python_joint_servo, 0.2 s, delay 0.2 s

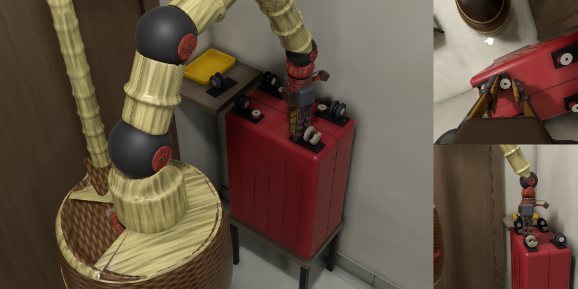R joints -26 28 40 82 0 30 -160, 550 251 32, 0 0 -100, -9 100 0, 31. Torso joints 274. Camera -135 -844 1206, 26 67 -69, 91 -41 -5
arm.servo_j([-0.449, 0.489, 0.698, 1.424, 0.000, 0.530, -2.784])
arm.gripper.move(0.031)
torso.move(0.274)

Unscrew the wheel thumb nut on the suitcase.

arm.servo_j([-0.446, 0.485, 0.697, 1.430, 0.009, 0.527, -2.194])
